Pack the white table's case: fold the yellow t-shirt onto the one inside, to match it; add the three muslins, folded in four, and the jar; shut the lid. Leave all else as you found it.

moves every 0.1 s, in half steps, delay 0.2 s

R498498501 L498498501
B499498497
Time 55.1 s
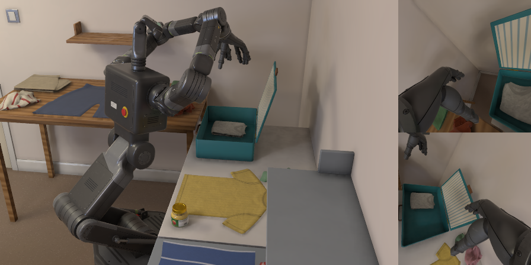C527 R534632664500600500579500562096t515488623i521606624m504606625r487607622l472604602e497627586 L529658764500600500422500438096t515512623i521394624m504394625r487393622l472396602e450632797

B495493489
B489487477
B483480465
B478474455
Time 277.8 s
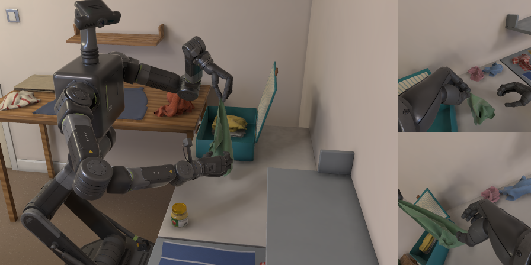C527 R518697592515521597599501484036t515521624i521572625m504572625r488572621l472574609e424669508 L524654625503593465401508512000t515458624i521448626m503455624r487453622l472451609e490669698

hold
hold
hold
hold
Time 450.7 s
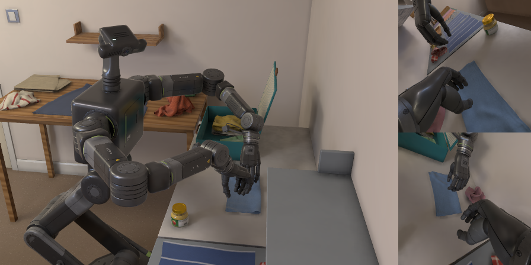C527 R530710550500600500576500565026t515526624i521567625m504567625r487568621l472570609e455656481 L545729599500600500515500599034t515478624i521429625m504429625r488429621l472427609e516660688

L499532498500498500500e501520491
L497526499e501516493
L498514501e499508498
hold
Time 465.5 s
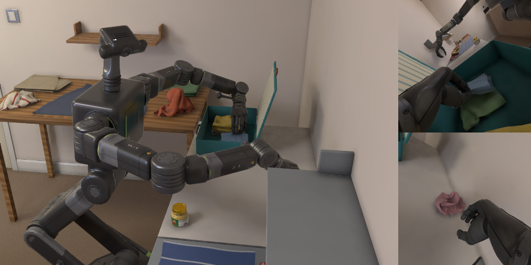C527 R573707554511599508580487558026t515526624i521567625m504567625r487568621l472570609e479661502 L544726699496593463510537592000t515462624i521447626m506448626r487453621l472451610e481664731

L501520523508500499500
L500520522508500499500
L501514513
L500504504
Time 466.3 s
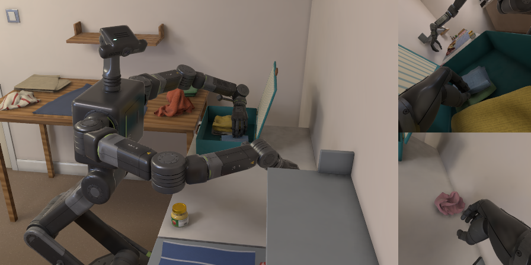C527 R573707554511599508580487558026t515526624i521567625m504567625r487568621l472570609e479661502 L545732706496595469510531595000t515462624i521447626m506448626r487453621l472451610e483668729

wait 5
L499496503502500499500t505463480i498521490m499512493r500498500l500499500
L498496505504500499500t503480491i499508496m498502497r500491501l499495500
L499494507506500498500t500503498i500491499m498489499r499484501l499484501
L499494507506500500500t500513500i500485500m498486500r500483501l500482500
L499494509t500517501i500484500m498486500r501490499l501488500
L499496509504500500500t500512501i500491500m499492500r501493499l501493499
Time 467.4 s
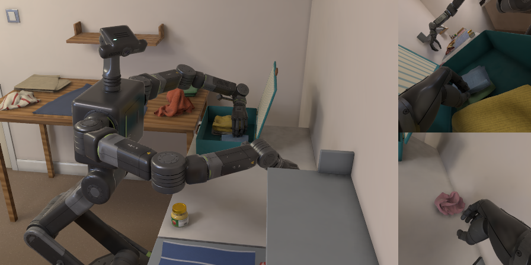C527 R573707554511599508580487559026t515526624i521567625m504567625r487568621l472570609e479661502 L545732707497596471510529595001t515460623i521445625m505444625r487444622l471444610e483667729

L501496508506500498500t500504501i500498500m499497500l501496499
L500494506506500498500
Lt500499500m500501500l500499500
hold
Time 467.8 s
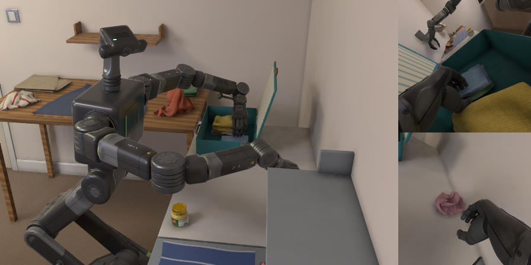C527 R573707554511599508580487558026t515526624i521567625m504567625r487568621l472570609e479661502 L545732709497597474510526596029t515475624i521431625m504431625r488432621l472430609e483667729

hold
hold
L498480501508500499500
L498460501514500498500
L497440497519498499500
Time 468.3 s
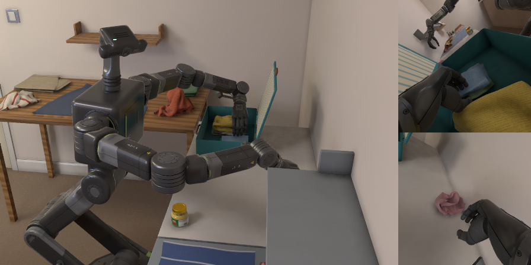C527 R573707554511599508580487558026t515526624i521567625m504567625r487568621l472570609e479661502 L545732710497597476510525596028t515474624i521432626m504432625r488431621l472429609e483666729

L496432489519494499500
L492416471519490499500
L489406451519486499500
L486412432517484500500
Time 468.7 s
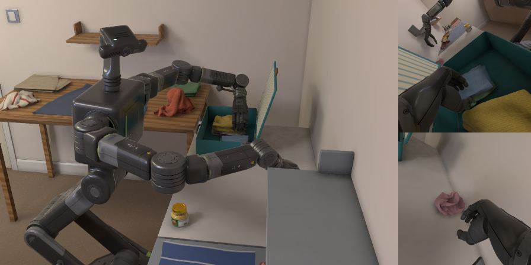C527 R573707554511599508580487559026t515526624i521567625m504567625r487568621l472570609e479661502 L545723710498599487509514599028t515474624i521432626m504432625r488431621l472429609e478662732

L484430422515484500500
L483454416509480501500
L484472414503478501500
L486482406500476500500
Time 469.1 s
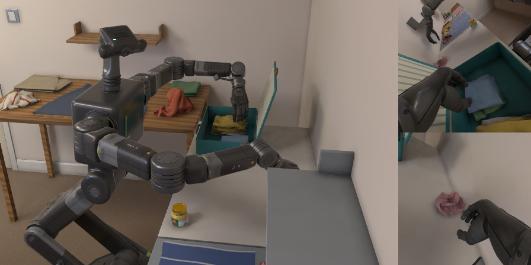C527 R573707554511599508580487558026t515526624i521567625m504567625r487568621l472570609e479661502 L543707699500600499499501600028t515474624i521432626m504432625r488431621l472429609e472658736

L487486398499476498500
L486488391499476498500
L486490389498476501500e521492494
L486492391498476501500
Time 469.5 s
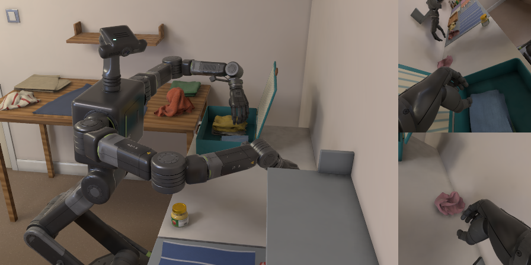C527 R573707554511599508580487558026t515526624i521567625m504567625r487568621l472570609e479661502 L541703681500600501484499599028t515474624i521432626m504432625r488431621l472429609e470658736

L491492393498476501500
L497496398497474499500
L507498400495470498500
L520500401494468496500
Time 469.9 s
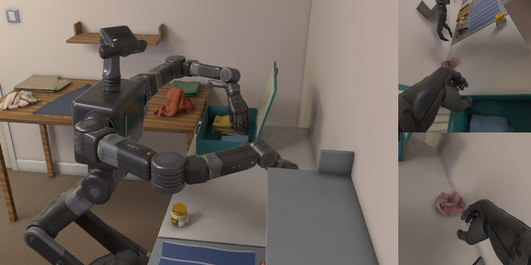C527 R573707554511599508580487559026t515526624i521567625m504567625r487568621l472570609e479661502 L539701660500600500468500595028t515474624i521432626m504432625r488431621l472429609e476657734

L533500400491466495500
L546502406491466495500e568486449
L554502414491466495500
L561502428493468494500
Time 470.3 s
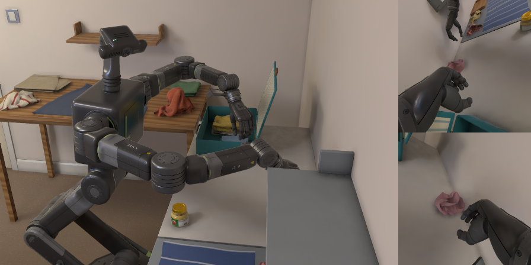C527 R573707554511599507580487559026t515526624i521567625m504567625r487568621l472570609e479661502 L543702641502600497449504586028t515474624i521432626m504432625r488431621l472429609e487656727

L562506440494468496500
L567506451496470495500
L571506456496470495500
L579508461498470494500
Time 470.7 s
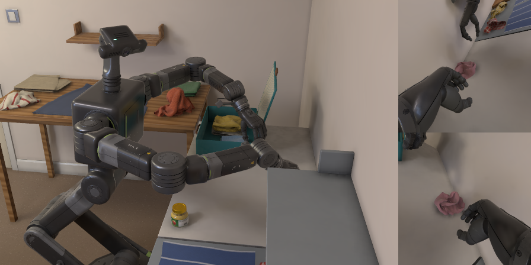C527 R573708554511599508580487559026t515526624i521567625m504567625r487568621l472570609e479661502 L555703625506600493432509573028t515474624i521432626m504432625r488431621l472429609e499654716

L578508469496472495500e540504443
L553504481498482494500
hold
L501498502
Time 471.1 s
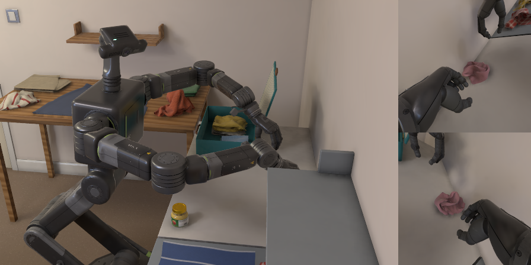C527 R573707554511599508580487558026t515526624i521567625m504567625r487568621l472570609e479661502 L570705618510599492420512558028t515474624i521432626m504432625r488431621l472429609e508655705

L497498503500500500500
L498498501
hold
L508506488502506499500t500498500i500502500m500501500r500502500l500502500
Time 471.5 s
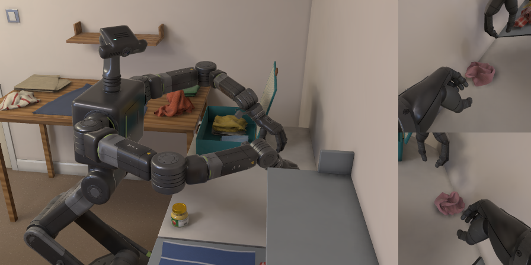C527 R573707554511599508580487558026t515526624i521567625m504567625r487568621l472570609e479661502 L573705617511599492418514555028t515474624i521432626m504432625r488431621l472429609e509655703

L523522471507516497500t501488498i500507499m500504499
L537534457511526496500t500497500i500502500m500501500
L541540451513530495500t501489497i500507498m500504499
L540538456513528495500t499505501i500498500m500500501
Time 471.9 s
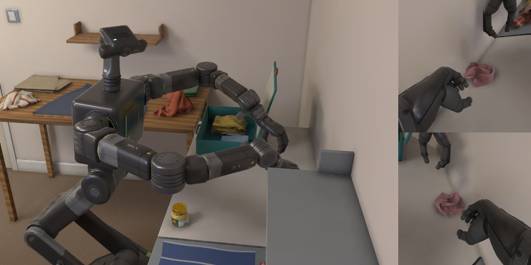C527 R573707554511599508580487558026t515526624i521567625m504567625r487568621l472570609e479661502 L575707615511599493420513559022t515471624i521434625m504433625r488433621l472431609e510656700

L537536459513528495500
L533534465513528495500m500499500
L530532468511528496500
L527532472511524496500
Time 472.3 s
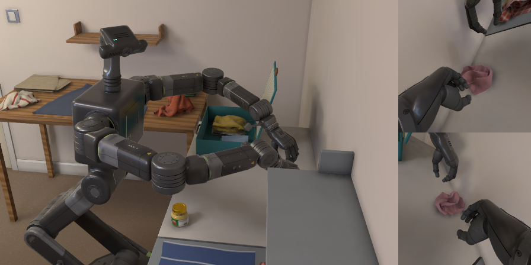C527 R573708554511599508580487558026t515526624i521567625m504567625r487568621l472570609e479661502 L584715606513599500434509575019t515470624i521436625m504435626r488433621l472431609e516659688

L526530474509520496500
L523532478507514497500
L522530480505512496500
L521530483505512496500
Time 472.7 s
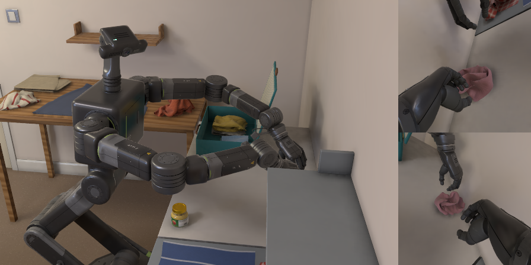C527 R573707554511599508580487558026t515526624i521567625m504567625r487568621l472570609e479661502 L590722600516599505448504585023t515472624i521434625m504435625r488433621l472431609e519664677

L519526484505512496500
L516526487505512496500
L515524490505512496500
L510520494506510498500
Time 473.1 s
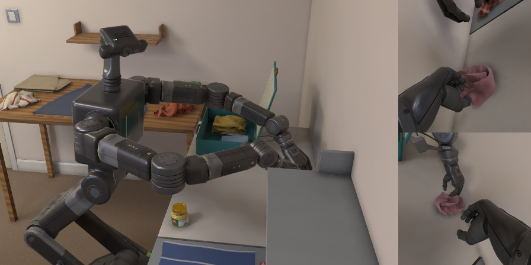C527 R573707554511599508580487558026t515526624i521567625m504567625r487568621l472570609e479661502 L594728597518598507455502589023t515472624i521434625m504435625r488433621l472431609e520669668

hold
hold
L496498501
hold
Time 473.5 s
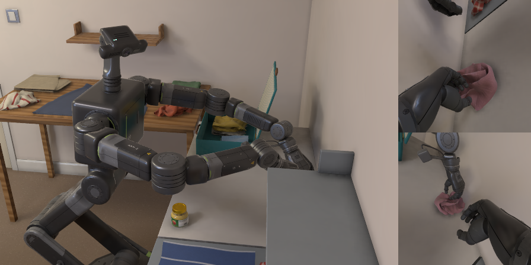C527 R573707554511599508580487558026t515526624i521567625m504567625r487568621l472570609e479661502 L597732595520598509461500592023t515472624i521434625m504435625r488433621l472431609e519672661

hold
hold
L498504501497500499500
L498512501495500498500
L497518503492500497500
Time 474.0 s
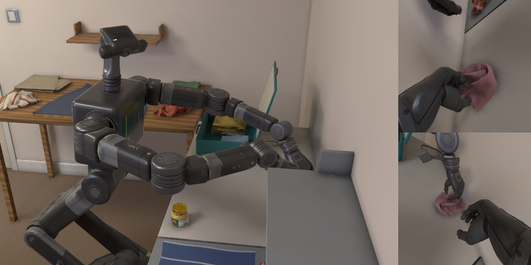C527 R573707554511599508580487558026t515526624i521567625m504567625r487568621l472570609e479661502 L597732595520598509461500592023t515472624i521434625m504435625r488433621l472431609e519672661

L497518503492500497500
L497518503
L496516501
L497508499
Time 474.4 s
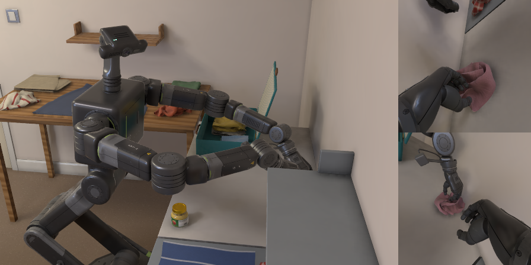C527 R573707554511599508580487558026t515526624i521567625m504567625r487568621l472570609e479661502 L597736595522597505461504592023t515472624i521434625m504435625r488433621l472431609e519675663

L497502499
hold
hold
hold
